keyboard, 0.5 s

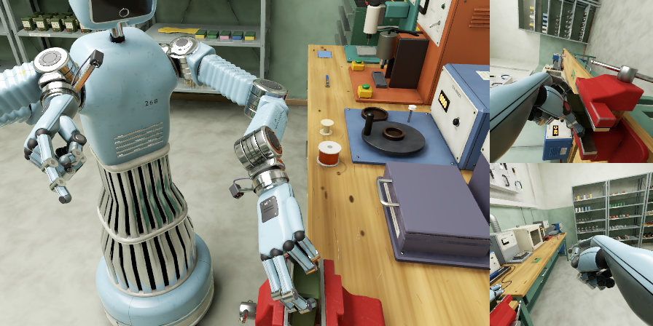R -250 366 490, 69 67 -26, -23 -14 -96, 0, tips 34 119 85, 32 167 127, 6 63 69, -9 58 63, -21 57 56. L 95 533 413, 62 77 -15, 18 4 98, 69, tips 17 -46 128, 25 -132 127, 7 -131 128, -9 -65 57, -22 -62 51. Camera 673, -1 58 82, 100 1 0

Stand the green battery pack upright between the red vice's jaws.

L> d1 f4 x1 thumb 0 17 -1 index 1 -16 0 middle 0 -16 2
